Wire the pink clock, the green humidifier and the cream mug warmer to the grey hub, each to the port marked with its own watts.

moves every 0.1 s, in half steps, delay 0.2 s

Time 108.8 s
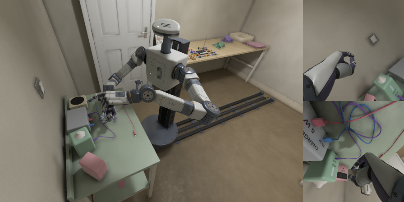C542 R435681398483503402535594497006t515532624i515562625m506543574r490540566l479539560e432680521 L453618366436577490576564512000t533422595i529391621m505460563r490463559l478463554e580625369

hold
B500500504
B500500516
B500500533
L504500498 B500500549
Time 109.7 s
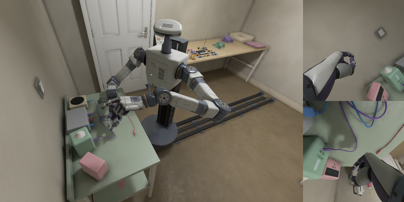C542 R454681382499503400535594503006t515532624i515562625m506543574r490540566l479539560e431681500 L477618352439576480573564524000t533422595i529391621m505460563r490463559l478463554e605625377

B500500529
B500500511
hold
hold
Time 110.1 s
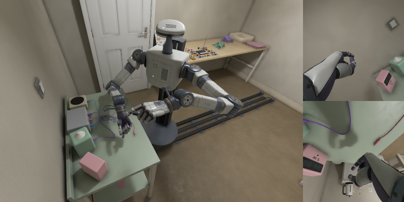C542 R470681372511503401534594507006t515532624i515562625m506543574r490540566l479539560e432681489 L497618345441576473569565533000t533422595i529391621m505460563r490463559l478463554e617625384

hold
hold
hold
hold
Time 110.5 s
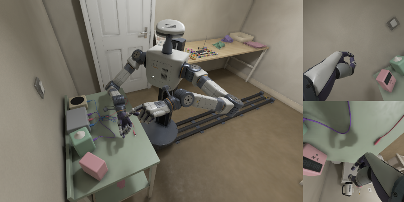C542 R470681372511503401535594507006t515532624i515562625m506543574r490540566l479539560e432681489 L496618346442577473569564533000t533422595i529391621m505460563r490463559l478463554e617625384

hold
Rt500498501i500503501
Rt500488502i499514502
Rt500473502i499529501
Rt500464499i500534499
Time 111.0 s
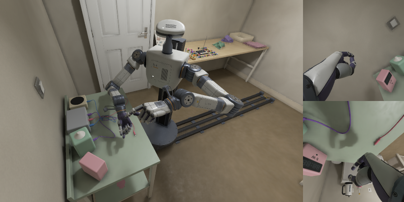C542 R470681372511503401535594507012t515528625i515567627m506543574r490540566l479539560e432681489 L496618346442576473569564533000t533422595i529391621m505460563r490463559l478463554e617625384

Rt500468496i500528496
hold
Rt500492498i500506498
hold
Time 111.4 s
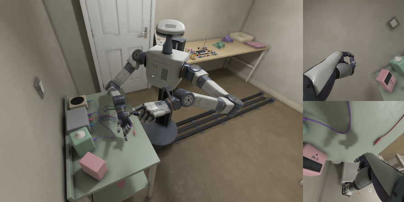C542 R470681372511503401535594507067t515490623i515602625m506543574r490540566l479539560e432681489 L496618346442576473569564533000t533422595i529391621m505460563r490463559l478463554e617625384

hold
hold
R506500512500492513500t500509501i500490501 L474500511500502500500
R513500525503484528500t500512501i500488501 L445500524500504500500
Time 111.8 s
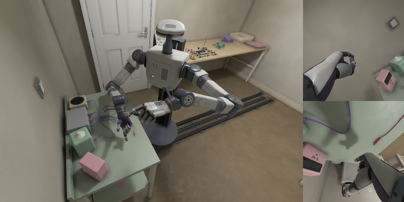C542 R470681372511503401535594507071t515488623i515604624m506543574r490540566l479539560e432681489 L496618346442576473569564533000t533422595i529391621m505460563r490463559l478463554e617625384

R512504528503480532500t500513500i500488499 L421502535500508500500
R509508525503478532500t500511496i500488490 L414502538500514500500
R508508520503478532500t500512490i501486483 L410502540500520500500
R509508518504480534500t501512484i501489485 L410500540500522500500e427492486
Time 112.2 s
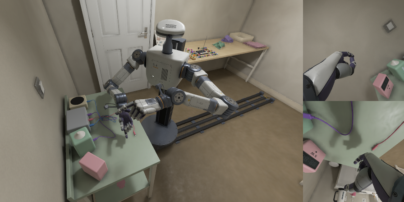C542 R473682377523509403513599512047t515503623i515587623m506543574r490540566l479539560e428677490 L481618352440577477571564528000t533422595i529391621m505460563r490463559l478463554e605626380

R509508518504480534500t501510486i501491492 L409498538500520500500e422488489
R509510518503480532500t501512492i501490498 L411498537500520500500e424490492
R508510516503480532500t501510497i502489500 L417500536498518501500
R507510514503480532500t501511499i500495500 L431500532498512501500
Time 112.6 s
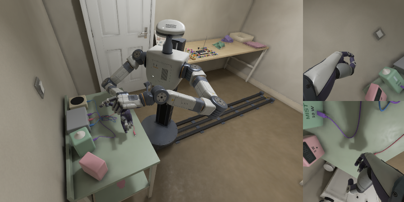C542 R475684381534518408486598514024t516518607i517572608m506543574r490540566l479539560e425673489 L462618361438577486575564517000t533422595i529391621m505460563r490463559l478463554e588624378

R507508514503478532500t501505500i500499500 L460502519500506500500
R507510514503478532500t499497500i500498499m500500499r500500499l500500499
R509510513504480534500t500498500i500498500m499500500r499500500l500501500
R511510512504480534500t500501500r500500501 L502500499
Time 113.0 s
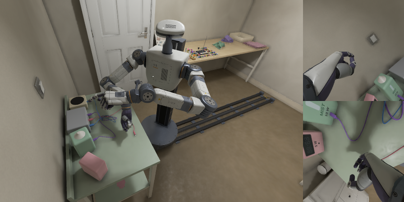C542 R477686385542529414461591512013t517526607i517567608m506543574r490540566l479539560e423669487 L452618366437577490576564512000t533422595i529391621m505460563r490463559l478463554e579624378

R508508511503480532500t501504500m500500501r500500501
R506510512503480532500t500501500i500499500
R508512511503480532500t500502499i501496499m500500499r500500499l500500499
R510510511503480532500t500502500i500499500m500501500r500501500l500499500
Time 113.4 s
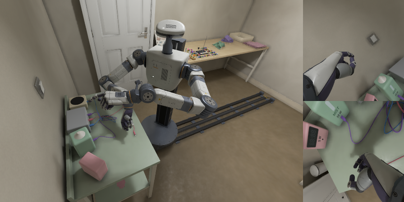C542 R479689388545542422439579507011t517527607i517565608m506543574r490540566l479540560e422665484 L452618365437577490576564512000t533422595i529391621m505460563r490463559l478463554e579624378

R508510511503480532500t500502499i500498499r500500499
R508512511503480532500t500501500i499501500m500500501r500500501
R508514511503480532500i500501500
R508512511504480534500
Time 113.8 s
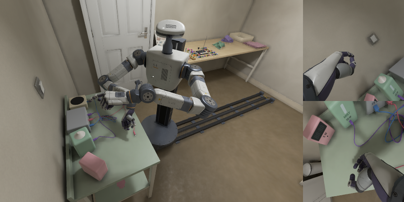C542 R481692390545555430421562498009t517529606i518563607m506544574r490540566l479539560e422662481 L453618365437577490576564512000t533422595i529391621m505460563r490463559l478463554e579624378

R508512511504480534500
R510514511503478532500
R510516511503480532500
R511516512503480532500
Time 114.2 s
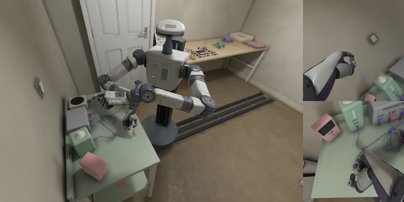C542 R482695393540567438410541487009t517530606i518564608m506543574r490540567l479539560e423660477 L453618365437577490576564512000t533422595i529391621m505460563r490463559l478463554e579624378

R511518512503480532500
R511520512503480532500
R509522513503480532500e507482478
R511524512503480532500e507466469
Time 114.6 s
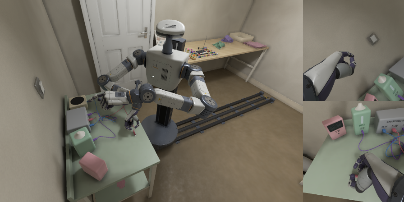C542 R484700396531577445405519474009t517530606i518564608m506543574r490540567l479539560e425658473 L453618365437577489576564512000t533422595i529391621m505460563r490463559l478463554e579624378

R511528512502484526500e509462466
R509530513501488520500e510472472
R505520509501494511500e507484483
R502508504
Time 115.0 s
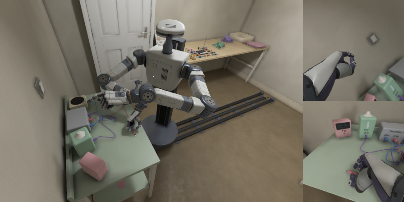C542 R486706399522583449407501462009t517530606i518564608m506543574r490540567l479539560e426651467 L453618365437577489576564512000t533422595i529391621m505460563r490463559l478463554e579624378

hold
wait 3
L499500498
hold
hold
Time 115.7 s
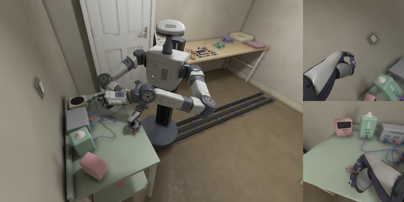C542 R486707399521584450408500461009t517530606i518564608m506543574r490540567l479539560e427650466 L452618365437577489576564512000t533422595i529391621m505460563r490463559l478463554e579624378

hold
R496506493
R491512487e501486493
R491518487e503484489
R494518489e504490491
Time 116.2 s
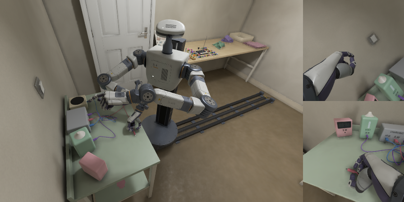C542 R485708398521584450408500461009t517530606i518564608m506543574r490540567l479539560e427649466 L452618365437577489576564512000t533422595i529391621m505460563r490463559l478463554e579624378

R497516495e503498496
R498512496500502500500e502504499
R499512498e504506498
R500510500
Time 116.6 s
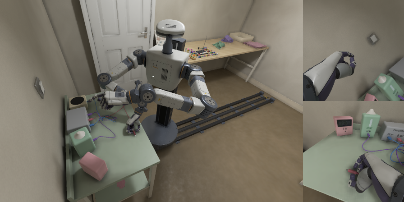C542 R485711396521584450408500462009t517530606i518564608m506543574r490540567l479539560e428649465 L452618365437577489576564512000t533422595i529391621m505460563r490463559l478463554e579624378

hold
R500502500r500500499
hold
hold
Rt500504500i500495500
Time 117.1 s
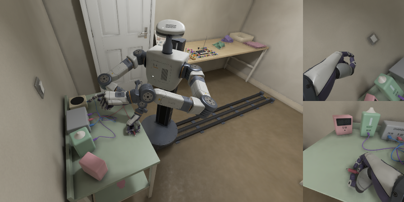C542 R485712396520584450407500462009t517530606i518564608m506543574r490540566l479539560e428649464 L452618365437577489576564512000t533422595i529391621m505460563r490463559l478463554e579624378

hold
hold
R500500500t500502500i501495500
hold
Rt500498500i501495500
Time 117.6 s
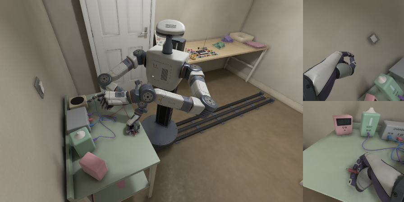C542 R484712396520584450407500462002t518534606i518559608m506543574r490540566l479539560e428649464 L452618365437577489576564512000t533422595i529391621m505460563r490463559l478463554e579624378

Rt500498500i500499500
Rt500502499i500498499m500500499l500501499
R500502500t500505498i500497497m500500497r500500497l501500497
Rt501506498i501495497l501500497
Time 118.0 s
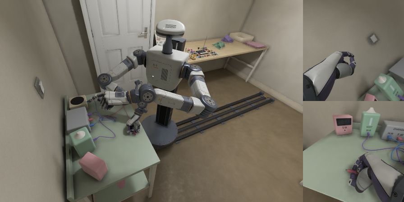C542 R484712396520584450407500462002t518533606i519556608m506543574r490540566l479539559e428649464 L452618365437577490576564512000t533422595i529391621m505460563r490463559l478463554e579624378

R500500500m500500497r500500497l501500497
Rt501505498i501494498m500500497r500500497l501500497
Rt500503499i500496499m500500497r500500497
Rt500502499i500497499m500500497r500500497l500500498
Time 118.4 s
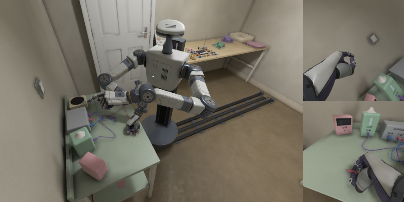C542 R484712396520584450407500462000t518535606i519555607m506543570r490540562l479539556e428649464 L452618365437577490576564512000t533422595i529391621m505460563r490463559l478463554e579624378

Rm500500497r500501498l500501499
R496488497501502497500m500501498 L499504489
R492462493500504496500r499502500l500501500 L499508469501500497500
R482444482501510488500t500502499 L497520452502500495500
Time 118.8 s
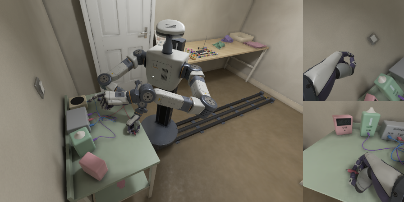C542 R484711396521584450407501463000t518535606i519555608m506544566r491540559l479540554e427649465 L452619365437577489576564512000t533422595i529391621m505460563r490463559l478463554e579624378

R471446475502518478500 L497534443502500495500
R460454467501522472500 L497552438501502493500
R459464465500524470500 L498566440502502490500
R461474464500524470500m500500501 L497574447502500487500
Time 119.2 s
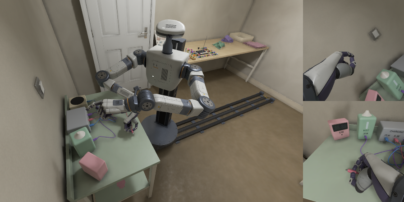C542 R479700391526581448405514474000t518535606i519555608m506544566r490542559l479540554e423644467 L452626353440580491579561512000t533422595i529391621m505460563r490463559l478463554e576627378

R459480465500526470500 L498578454501500488500
R460486467500526470500 L497580459501500488500e479524507
R463490468500524470500 L497584463502500487500e474522507
R462492466502524470500 L498584467502500486500e472522508
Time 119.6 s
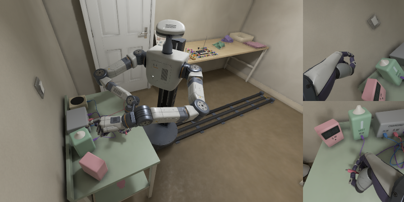C542 R471695384533575442407535491000t518535606i519555608m506544567r490542560l479540554e421643471 L452642343447585492584553513000t533422595i529391621m505460563r490463559l478463554e571633379

R462494466502524470500 L498586470501500488500e471526509
R464496467500526470500 L497586472501500488500
R464498467500526470500 L499590476501500488500
R464502465500524470500 L499584480502500490500
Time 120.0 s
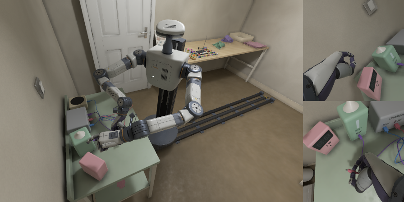C542 R463694376538567436417555508000t518535606i519555608m506544567r490542560l479540554e420645472 L451661336455589493588545513000t533422595i529391621m505460563r490463559l478463554e564638381

R464502465500524470500 L500582482
R463504463500526470500 L500574487501500497500
R464508462500524470500 L501562493
R461514460500524470500t500503499m500500499r500500499 L501552497
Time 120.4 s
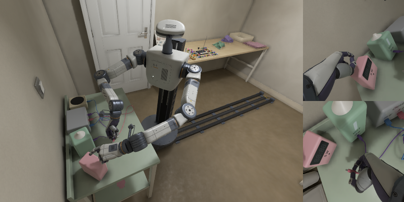C542 R455694368539559429433571522000t518535606i519555608m506544567r490542560l479540554e421647472 L451678333459591494590541513000t533422595i529391621m505460563r490463559l478463554e558645385

R457518457500524470500i501496498m500500498r500501498l500501499 L501540497
R461522455502522474500t500504498m500500497l500501498 L500532500
R465528455501520477500t500505497i501495497m500501498r500501498 L500526500
R472528460500512487500i501494497m500501498r500501498 L503522501
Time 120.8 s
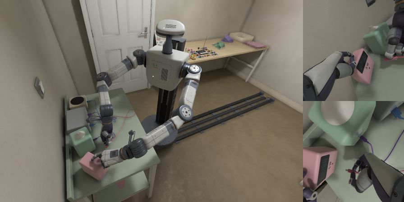C542 R446697359538551423455583533000t517535606i519555608m506544565r490542558l478541553e425650468 L451687332459591494590541513000t533422595i529390621m505460563r490463559l478463554e556650387

R479528468499506494500l500500499 L503524501
R487520480 L502522499i500503502
R493512490t501503499i501496498 Li500507503
Rt500502499i500498498m500500501 Li499509504
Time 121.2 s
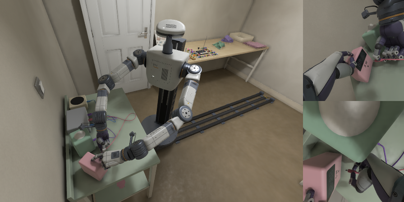C542 R442702352537548421463586535000t517535606i519555608m506545563r490543556l478541551e430652463 L452689332457590494589543513000t533422594i529383618m505460563r490463559l478463554e556652388

Rm500499502r500499502l501500501 Li499509504
Rm500499503l501499502
Rr500499502 Li500510504
hold
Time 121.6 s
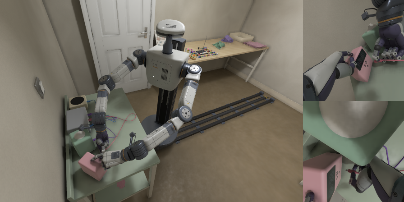C542 R442703352537548421462586535000t517535606i519556607m506544565r490542558l479541553e431652463 L452689332457590494589543513000t533422594i529382618m505460563r490463559l478463554e556652388

R496504497 Li500512505
Li499513505
Li499514506
Li499515506
Li500517506
